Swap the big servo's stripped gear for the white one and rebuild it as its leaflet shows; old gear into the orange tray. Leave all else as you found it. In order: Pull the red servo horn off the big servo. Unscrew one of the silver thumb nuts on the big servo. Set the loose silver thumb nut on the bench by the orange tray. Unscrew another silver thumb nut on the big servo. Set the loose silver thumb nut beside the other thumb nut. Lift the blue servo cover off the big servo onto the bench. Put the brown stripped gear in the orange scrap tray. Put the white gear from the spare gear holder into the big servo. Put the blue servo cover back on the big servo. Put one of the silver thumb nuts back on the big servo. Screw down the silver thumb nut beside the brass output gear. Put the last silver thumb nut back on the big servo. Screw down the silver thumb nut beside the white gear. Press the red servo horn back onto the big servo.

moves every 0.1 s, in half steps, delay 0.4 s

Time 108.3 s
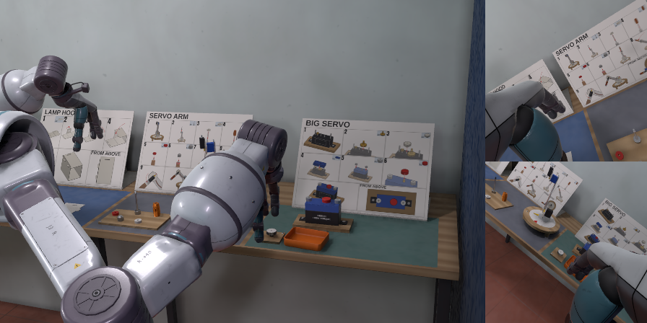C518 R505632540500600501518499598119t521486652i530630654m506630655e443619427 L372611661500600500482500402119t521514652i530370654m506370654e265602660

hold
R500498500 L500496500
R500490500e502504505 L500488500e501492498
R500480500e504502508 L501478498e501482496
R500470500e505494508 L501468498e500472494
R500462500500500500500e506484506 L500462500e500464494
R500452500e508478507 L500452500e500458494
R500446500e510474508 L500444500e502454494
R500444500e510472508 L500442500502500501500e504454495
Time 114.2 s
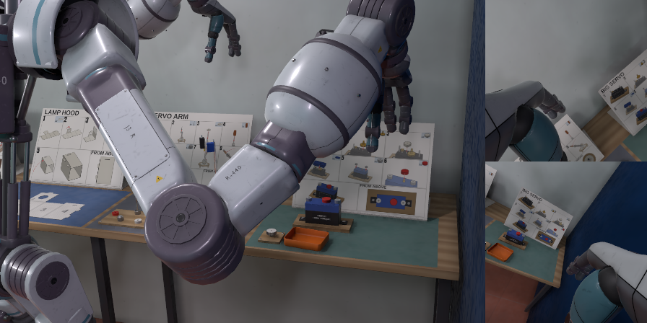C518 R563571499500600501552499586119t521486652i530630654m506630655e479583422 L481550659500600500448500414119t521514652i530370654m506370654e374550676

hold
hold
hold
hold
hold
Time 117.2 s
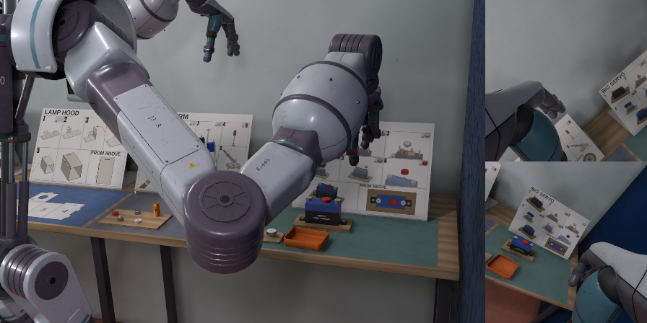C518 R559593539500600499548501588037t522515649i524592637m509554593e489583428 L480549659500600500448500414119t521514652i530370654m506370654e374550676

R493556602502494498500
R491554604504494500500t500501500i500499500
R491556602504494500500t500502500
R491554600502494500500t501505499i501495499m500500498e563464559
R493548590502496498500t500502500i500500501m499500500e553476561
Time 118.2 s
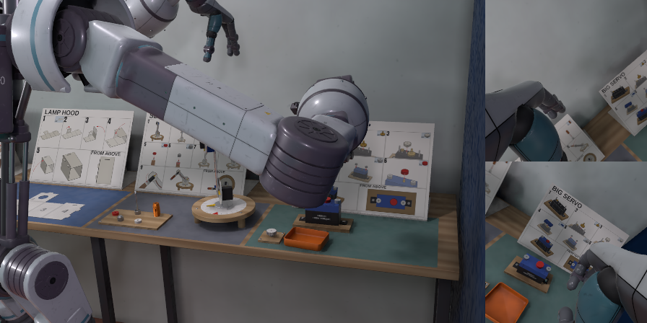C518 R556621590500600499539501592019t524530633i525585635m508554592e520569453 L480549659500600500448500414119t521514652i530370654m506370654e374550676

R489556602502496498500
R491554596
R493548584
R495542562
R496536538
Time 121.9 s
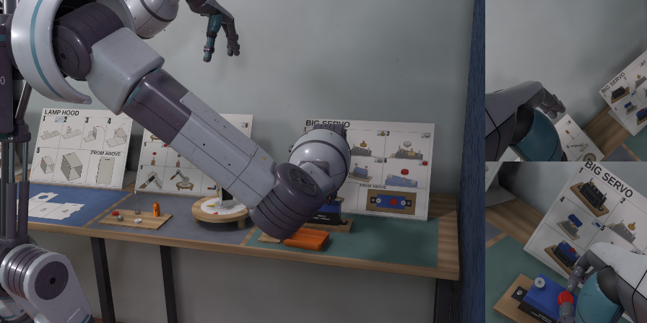C518 R555656628500600500531500595007t524538633i527577635m509554583e515602494 L480549659500600500448500414119t521514652i530370654m506370654e374550676

R502490500
R500494500
hold
hold
hold
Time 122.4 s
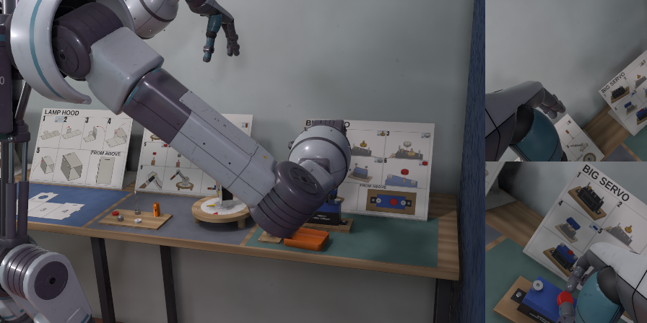C518 R555653628500600500531500595008t524538633i527577635m509555579e515601494 L480549659500600500448500414119t521514652i530370654m506370654e374550676

R490486502t501510496i502490496
R474472506i502491496
R448474511t501509496
R422488513i501492496
R402498517t500508497
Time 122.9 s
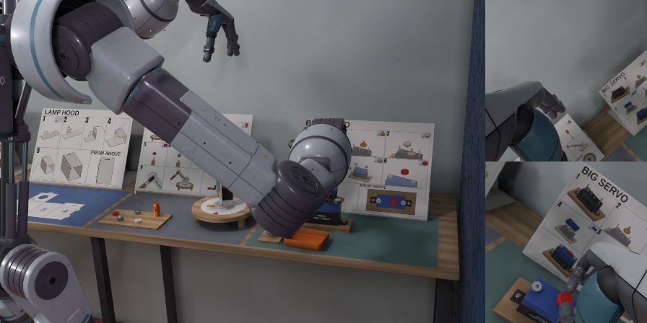C518 R555652627499600500531500595008t525538633i526577635m509556579e515601494 L480549659500600500448500414119t521514652i530370654m506370654e374550676

R398500519i501492497
R402514519500500500500
R416536515i501493497
R448568511
R480590504
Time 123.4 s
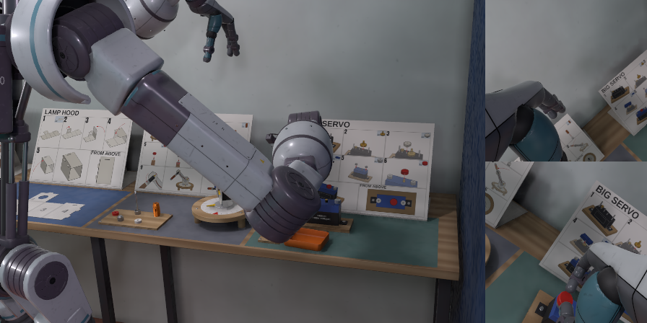C518 R537648631500600500531500595008t525538634i526577635m509556579e513603493 L480549659500600500448500414119t521514652i530370654m506370654e374550676

R498594500
R500584500
R502562500
R500546498
R500530498
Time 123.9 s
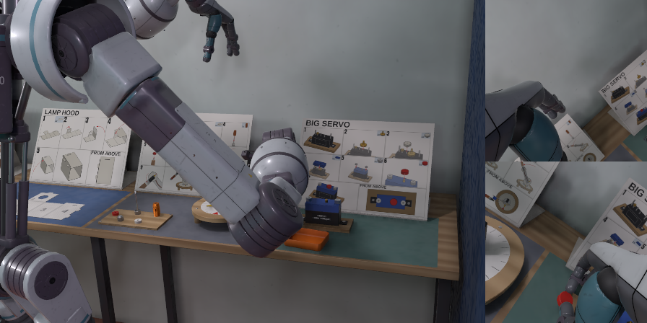C518 R523663634500600500532500595008t524538634i526577636m509556579e505612495 L480549659500600500448500414119t521514652i530370654m506370654e374550676

R498520500
R500510500
hold
hold
hold
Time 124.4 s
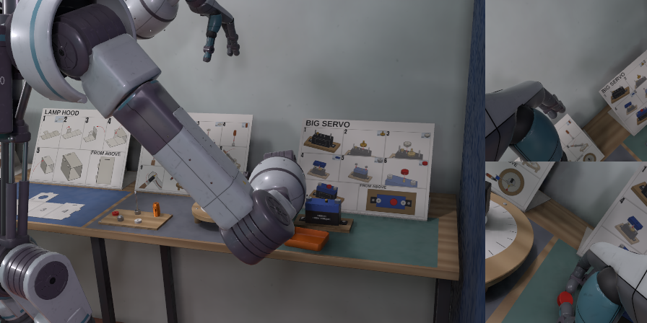C518 R523676634500600500532500595008t524538634i526577635m509556579e501616495 L480549659500600500448500414119t521514652i530370654m506370654e374550676

Rt500506498i501495498
Rt500502499i500498499
Rt500499500i500501500
hold
Rt500499501i500501501
Rt500498501i499502501
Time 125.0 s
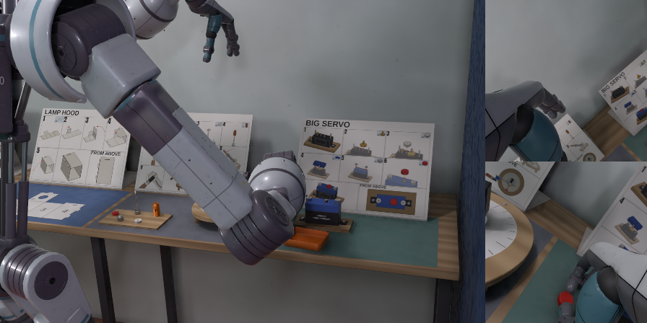C518 R523676634500600500532500595008t524538633i526577635m509556579e500616495 L480549659500600500448500414119t521514652i530370654m506370654e374550676

Rt500496500i499504500
Rt500494501i499506500m500499504
Rt500495500i499506500m500500507
Rt500499500i499505500m500500507
Rt500502500m500500507
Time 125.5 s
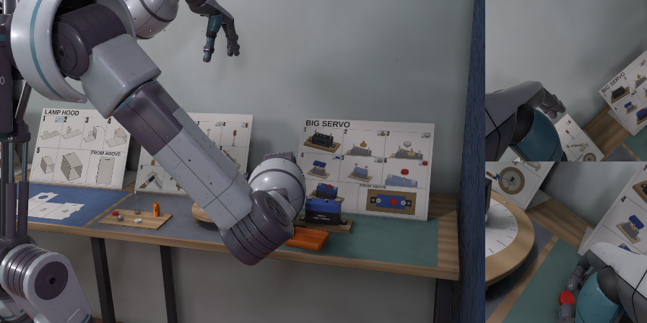C518 R523677634500600500532500595012t524536633i526579635m509556579e500616496 L480549659500600500448500414119t521514652i530370654m506370654e374550676

R500498500i500501500m500499506
R500494500i500498500m500499505
R500484500
R500472500m500500502
R500464500
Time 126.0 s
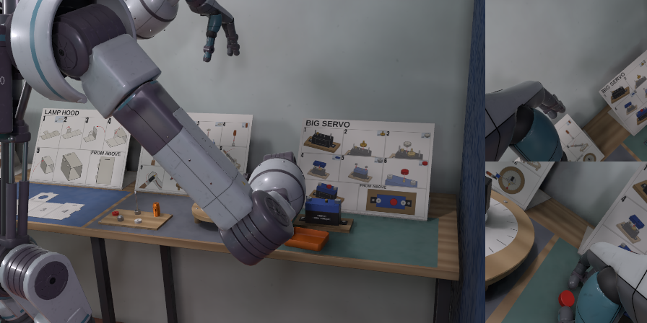C518 R523677634500600500532500595018t524532634i525586635m509555589e500616496 L480549659500600500448500414119t521514652i530370654m506370654e374550676

R500464500
R500478500
hold
R500500500
hold
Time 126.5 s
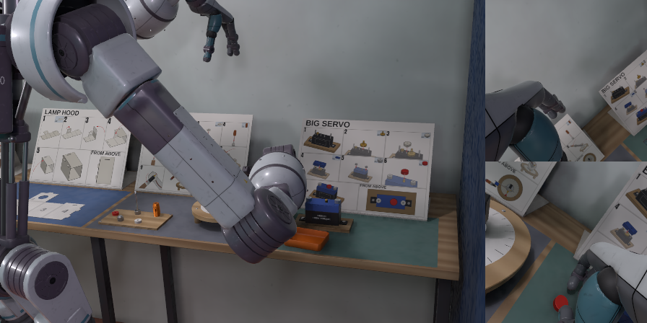C518 R523671634500600500531500595016t524533634i525584635m509554593e502615495 L480549659500600500448500414119t521514652i530370654m506370654e374550676

R500496500500502500500i500499500
R500480500500510500500t500501499m500500499
R500462498500524500500t501503498i501496499m500500497
R500448498500550500500t501500500i500499500m500500501
R498444498498574500500t500499501m500500501
R504446498498588498500
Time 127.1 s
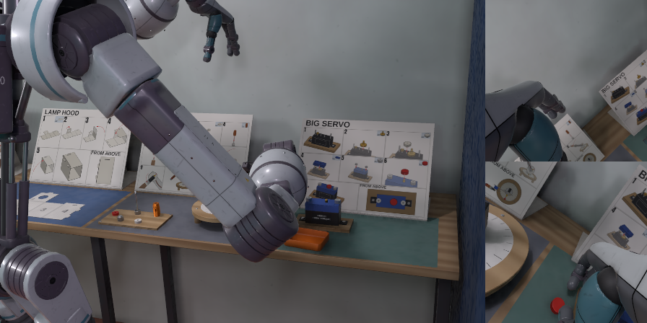C518 R523669634500600500532500595016t524533634i525584635m509554593e502614495 L480549659500600500448500414119t521514652i530370654m506370654e374550676

R512452498498592498500
R522466498496594498500
R532478498496594498500
R540490498494594498500e455518607
R544496495494592498500
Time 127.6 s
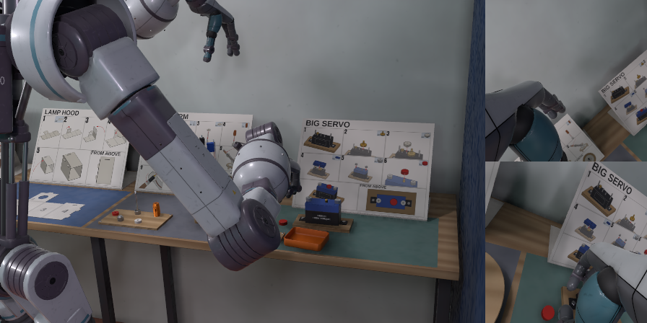C518 R523658633498600501567500575014t524534633i526582635m509554593e492623501 L480549659500600500448500414119t521514652i530370654m506370654e374550676

R550502497494588496500
R550512497494580496500
R542520497496556498500
R528526498496530498500
R514526498498512498500
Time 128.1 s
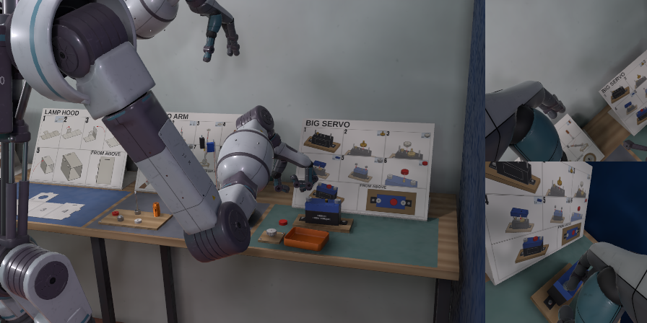C518 R532651632498600502600502493015t524533634i526582635m509554593e478631525 L480549659500600500448500414119t521514652i530370654m506370654e374550676

R506518500
R502510500
hold
hold
hold
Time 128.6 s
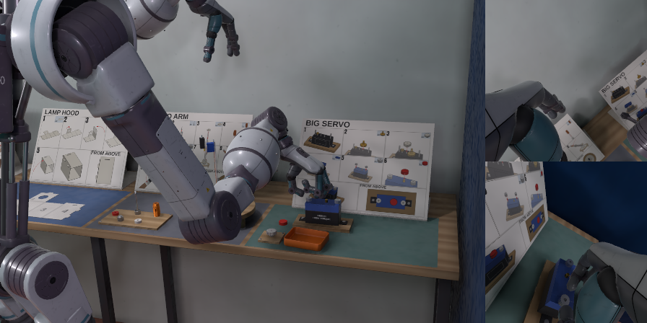C518 R541656631499600500588501452015t524533634i526582635m509554593e474630540 L480549659500600500448500414119t521514652i530370654m506370654e374550676

Rt500504499i500497500
Rt500505499i501495500
Rt500505500
Ri501495500
Ri500496500
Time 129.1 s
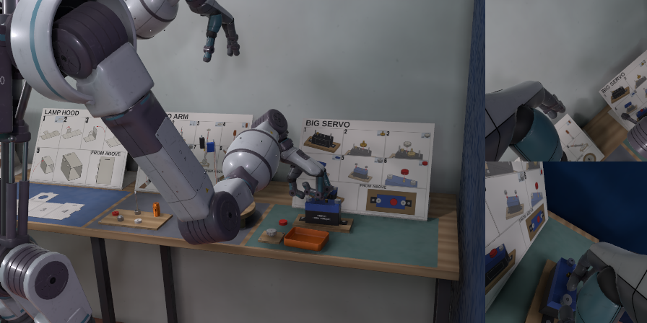C518 R542657631500600500588500452015t524533634i526582635m509554593e473630540 L480549659500600500448500414119t521514652i530370654m506370654e374550676

Rt500501500i500496501
Rt500496500i500496501
Rt500496500i501495500
Rt500502499i500498499
Rt501508498i501495497m500500497
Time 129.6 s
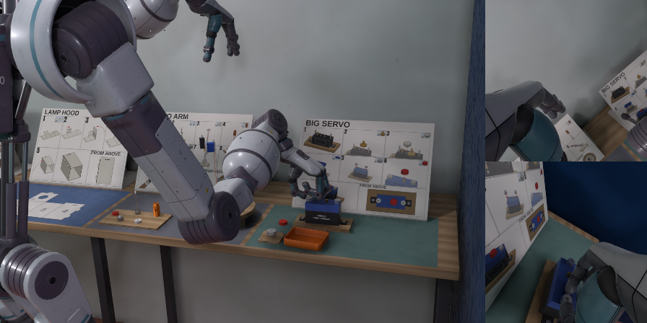C518 R542657631500600500588500452006t524539634i527575635m509554593e473630540 L480549659500600500448500414119t521514652i530370654m506370654e374550676

Rt501512496i502492495m500499496
Rm500500496
R500500500500476500500t500506498i501494497m500500496e518500468
R502500500500434500500m500500496
R504502500500400500500t501506497i501492496m500500496
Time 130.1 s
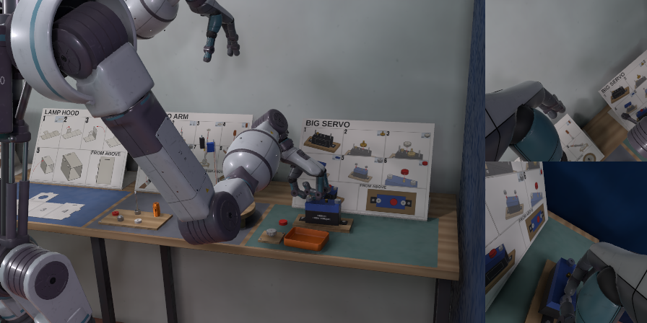C518 R542657631500600501588500452003t524539633i527572635m509554591e474630540 L480549659500600500448500414119t521514652i530370654m506370654e374550676

R504502500502388502500t501508497i501490496m500500496e570482367
R504502500502386502500
R504502500504386502500t501509497i502490495m500501497
R504502500504388502500
R502504500504390504500e593420415
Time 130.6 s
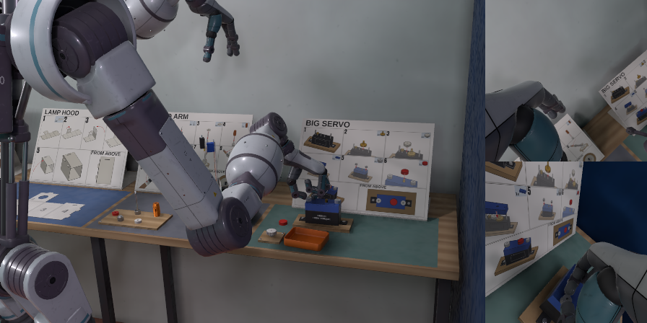C518 R542657631500600499600500500003t524540633i527572635m509554584e480629527 L480549659500600500448500414119t521514652i530370654m506370654e374550676

R502504500504396504500
R502504500504404504500
R502504500502412504500
R500502502502416502500
R500502502502416502500e560432523
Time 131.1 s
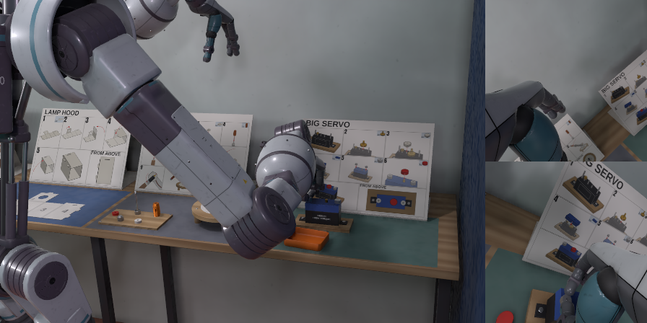C518 R542657632501600499562501578003t524540633i527572636m509555581e502616500 L480549659500600500448500414119t521514652i530370654m506370654e374550676

R500502500502416504500e556432539
R502502500500414504500
R500502500500412504500t501510496i502489494m500500499
R498504500500404502500
R498504502500396502500
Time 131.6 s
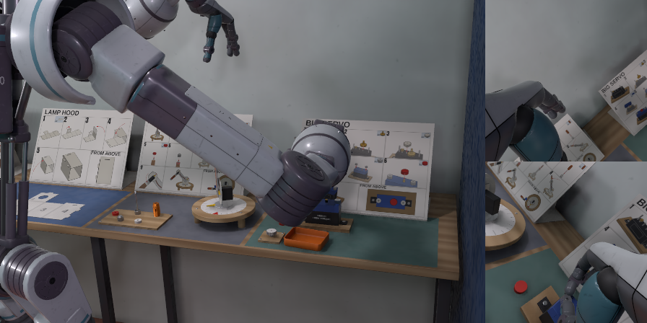C518 R542657633501600500480501598003t524541633i527572636m509555581e519598499 L480549659500600500448500414119t521514652i530370654m506370654e374550676

R498504500498388502500
R498502500498386500500t502510496i503487493m500501499
R498502500498410500500
R500502500496454500500
R502502500496486500500
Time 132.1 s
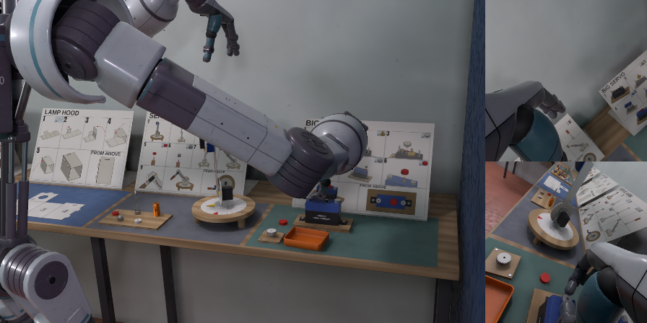C518 R542657633500600501413500550003t524541633i527573636m509555580e524591519 L480549659500600500448500414119t521514652i530370654m506370654e374550676

R502502498
hold
R502500498t501505498i500494497
R502496498t501500500i500499500e506492498
R502496500500524500500t500499500i500501500
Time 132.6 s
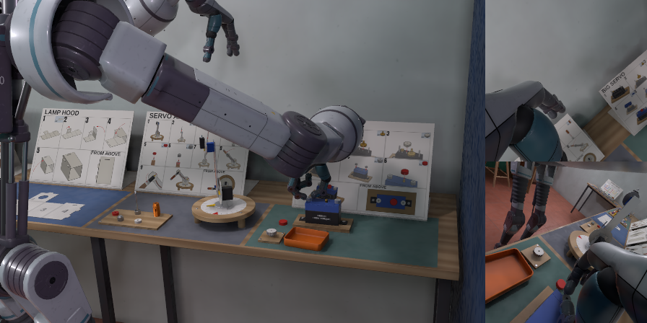C518 R541657633500600501400500501003t524541633i528572636m509556579e523587539 L480549659500600500448500414119t521514652i530370654m506370654e374550676

R504496500500568500500
R504502496498600500500t500498500i500502500
R506500496500612500500t500497500i499505500m500499504
R504500498502610500500t500496500i499507500m500499506e502514372
R504500496504604500500t500498500i499504499m500499508
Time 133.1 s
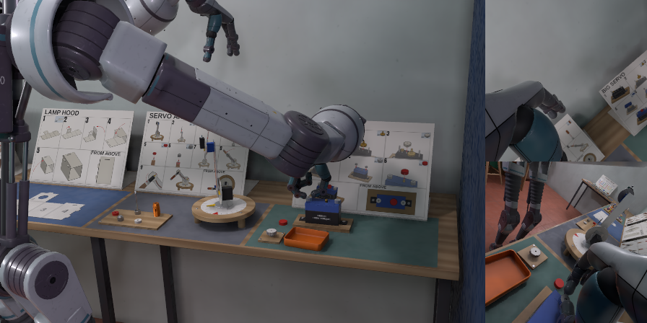C518 R541656633500600500401500512004t524541633i528573636m509556579e524587537 L480549659500600500448500414119t521514652i530370654m506370654e374550676

R502500498504598500500m500500507e485520400
R500498498504594500500m500499506e453556423
R498500498504592500500i499500500m500500504e421592447
R500502496502592498500m500500503e402608469
R502502494500592498500e408594487
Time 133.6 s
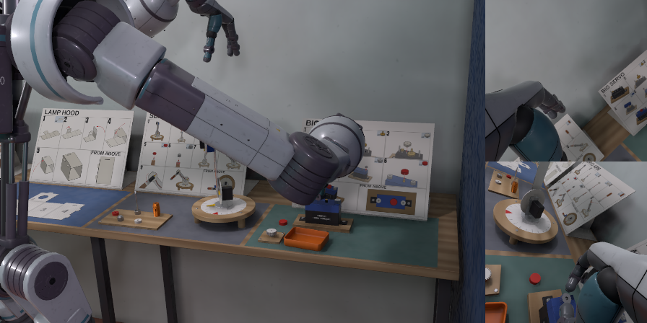C518 R543656632500600498451502587010t524537633i527579636m509555587e525591509 L480549659500600500448500414119t521514652i530370654m506370654e374550676

R502500496500594496500
R500502498498602496500
R498502498498610496500
R498500498498614496500
R496498498496614496500
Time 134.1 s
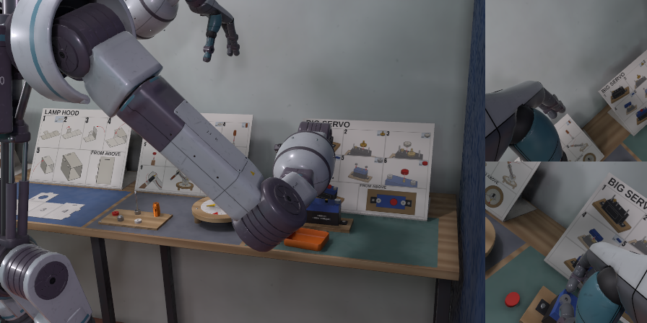C518 R543656632498600500530501595010t524537633i526579635m509554592e507611498 L480549659500600500448500414119t521514652i530370654m506370654e374550676

R494502498496614496500
R496504500494616496500
R494506500494616496500e434510639
R492502502494604496500e462492624
R494502502494564496500e487488576
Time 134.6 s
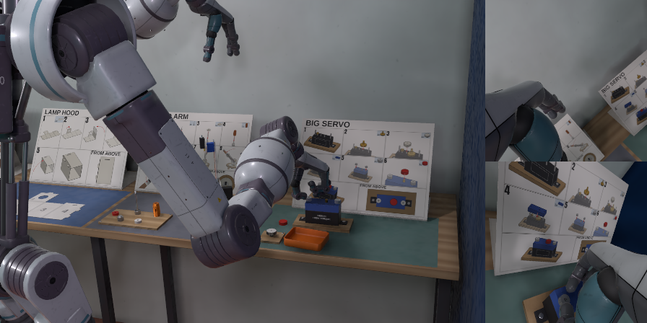C518 R542656631498600502595502530010t524537633i526579635m509555592e484628512 L480549659500600500448500414119t521514652i530370654m506370654e374550676

R498500500494526498500
hold
hold
hold
hold
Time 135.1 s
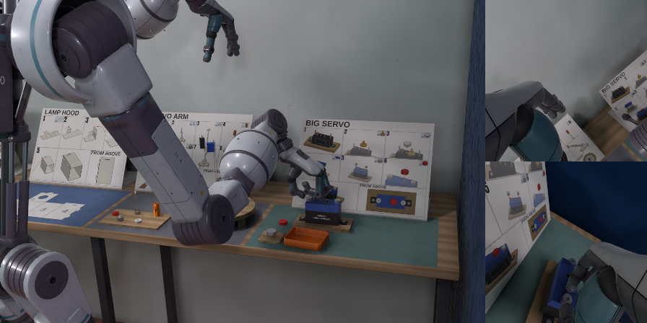C518 R541657631500600501588501453010t524537633i526579635m509555592e470631541 L480549660500600500448500414119t521514652i530370654m506370654e374550676

Rt500504500i500496500
Rt500505500i501495500
R500500500i501495500
Rt500498500i501495500
Ri500495500
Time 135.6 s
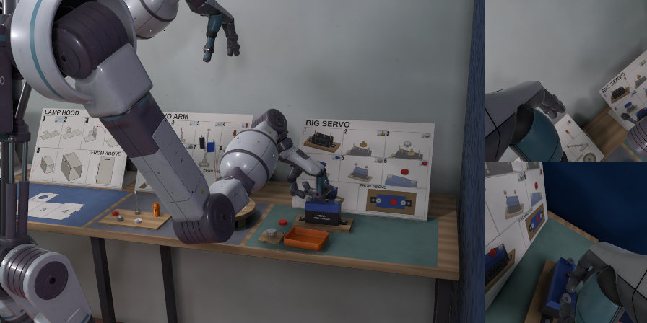C518 R541657631500600500588500452009t524537633i526579635m509555592e470631542 L480549659500600500448500414119t521514652i530370654m506370654e374550676

Rt500501499i500498499
Rt500503499i500498498m500500498
Rt501505499i501497498m500500496
hold
Rt500504499m500500497
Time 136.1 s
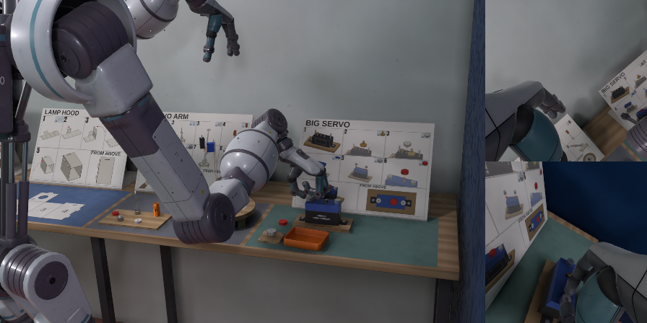C518 R542657631500600500588500452004t524539633i527572636m509555592e470631542 L480549659500600500448500414119t521514652i530370654m506370654e374550676

R502502500500472500500
R504502500500428500500
R506504498502398500500m500500499e554500373
R506504500502388502500
R506504500502386502500
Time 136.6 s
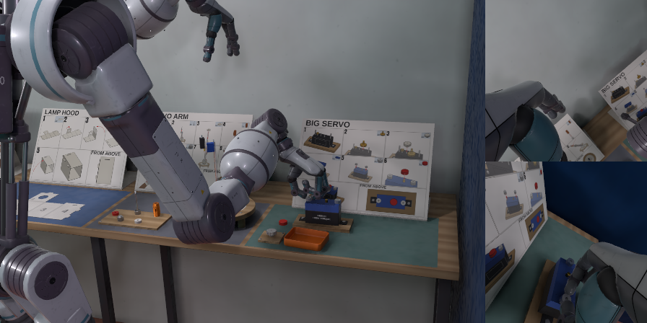C518 R541657631500600500588500453002t524541633i527573635m509555588e470631542 L480549659500600500448500414119t521514652i530370654m506370654e374550676

R504504502504386502500e587454377
R504504502504386504500
R502504502504388504500
R502504502504396504500
R502504502504404504500
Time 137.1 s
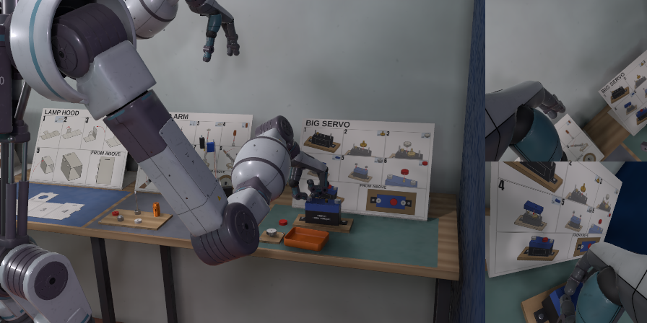C518 R542657631501600498591500541003t524541633i527573635m509555587e484628516 L480549659500600500448500414119t521514652i530370654m506370654e374550676

R502504502504410504500
R500502502504412504500
R500502502502412504500e562432527
R500504502500412504500e561430545
R500502502500410504500
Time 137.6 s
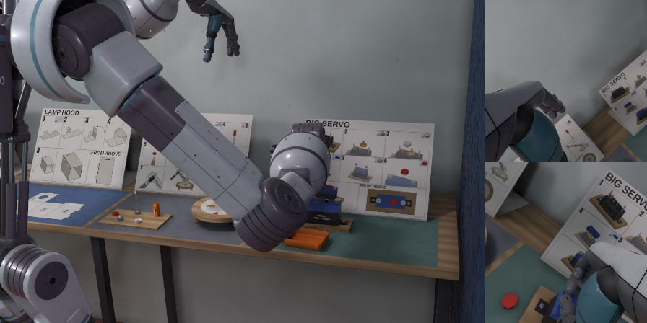C518 R543657632502600499522501598002t524541633i527573635m509555587e507611498 L480549659500600500448500414119t521514652i530370654m506370654e374550676

R498504502500406504500
R498504502500398504500t501502499i500495498
R496504502500392502500
R496502502498388502500
R496502500498390500500
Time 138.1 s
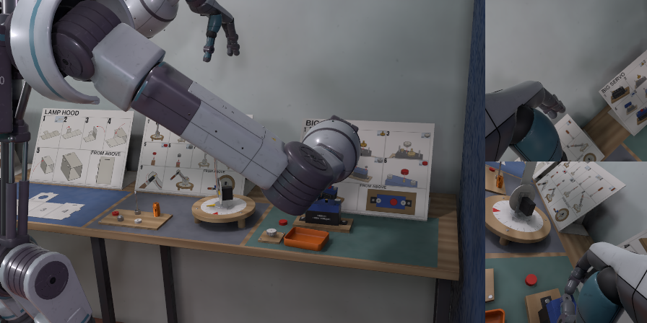C518 R542657633501600500446501584002t524542633i527573635m509555587e521595506 L480549659500600500448500414119t521514652i530370654m506370654e373550676

R498502500498426500500
R500502500496468500500
hold
hold
R502498498i500497499
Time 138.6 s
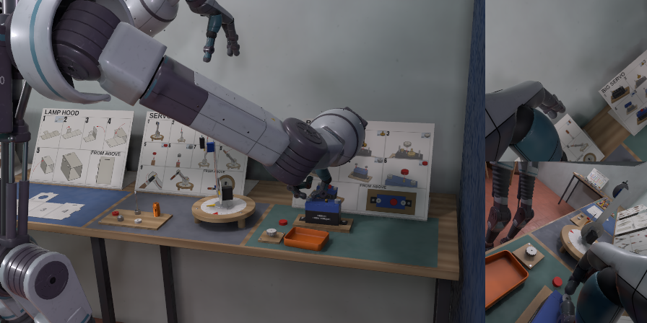C518 R541657633500600502400500507003t525541632i527573635m509555587e522590534 L480549659500600500448500414119t521514652i530370654m506370654e374550676

R502496500500508500500t500501500i500499500e508496490
R502496500500546500500t500499500i500500499e509508450
R504498500500586500500i500501500
R506500496500608500500t500498500
R506500494502612500500t500497500i499504500m500500501
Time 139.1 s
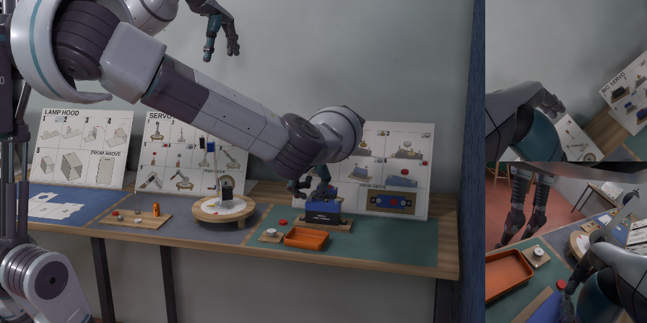C518 R541656633500600500400500501003t524541633i527573635m509555587e522588539 L480549659500600500448500414119t521514652i530370654m506370654e374550676

R504500496502608500500t500497500i499506500m500500502
R502500498504600500500t500498500
R500498500504594500500m500500503e469536412
R498500498504590500500m500500503e437574437
R500502496502588500500m500500503e419590457
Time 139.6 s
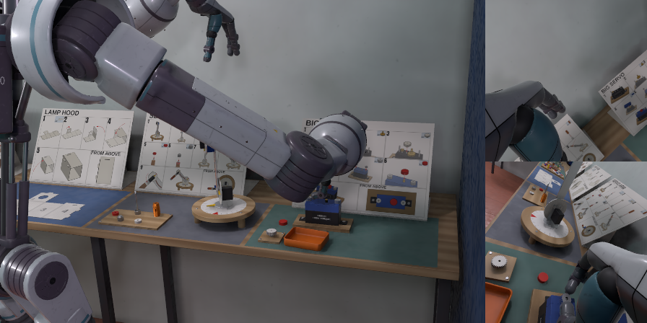C518 R542656633501600498430502572007t524538633i526576635m509555587e523593518 L480549659500600500448500414119t521514652i530370654m506370654e374550676

R502502494502590498500t500500501e424578471
R502496496500592496500
R500498496500594496500m500500501
R498502498500600496500
R498502498498608496500
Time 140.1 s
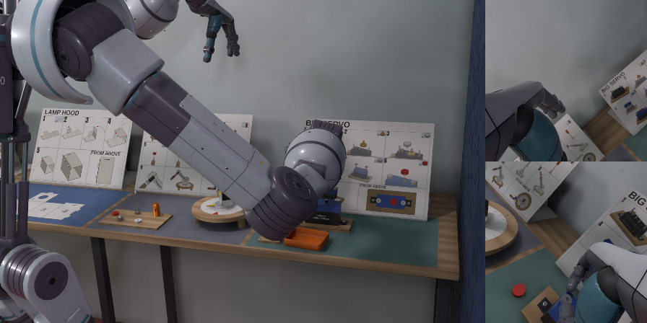C518 R542656632498600499504501600010t524537633i526579635m509554592e512606500 L480549659500600500448500414119t521514652i530370654m506370654e374550676

R496498500498612496500
R496500500496614496500
R494502498494614496500
R494502500494616496500
R494504502494614496500e442504637
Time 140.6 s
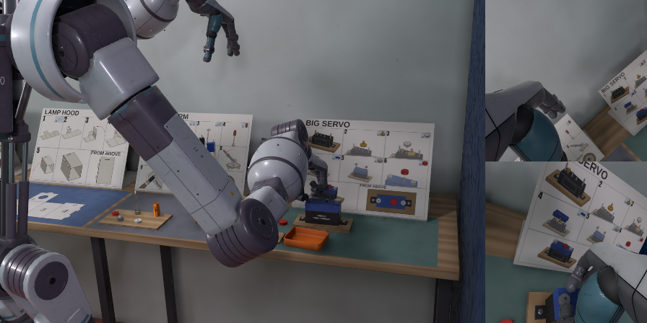C518 R543656631498600501580501560010t524537634i526579635m509554593e493623504 L480549659500600500448500414119t521514652i530370654m506370654e374550676

R492504502494594496500e469490610
R496500502494552496500e493488560
hold
hold
hold
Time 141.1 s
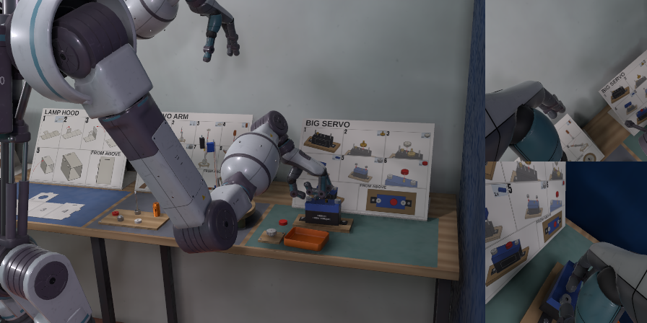C518 R542657631499600502594502465010t524537634i526579635m509554593e472632534 L480549659500600500448500414119t521514652i530370654m506370654e374550676

hold
Rt500501500i500499500
Rt500505500i501495500
hold
Ri501495500
